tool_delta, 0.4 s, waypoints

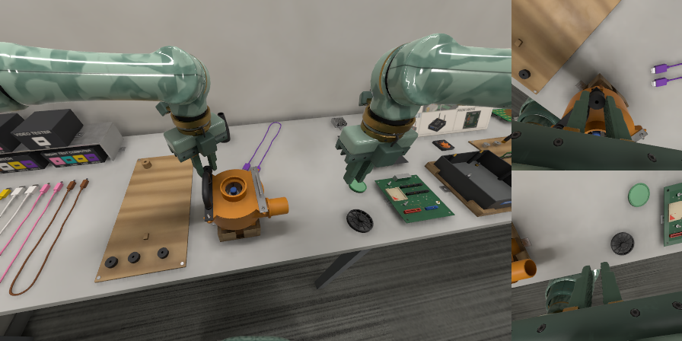R 210 310 262, 2 100 0, 99 -2 17, 14. L -117 335 310, 0 100 0, 75 0 66, 23. Base. Head 0 48. Camera 1291, 0 74 67, 100 0 0

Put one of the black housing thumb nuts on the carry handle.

R500500500 L500500506500500500491 B500500500
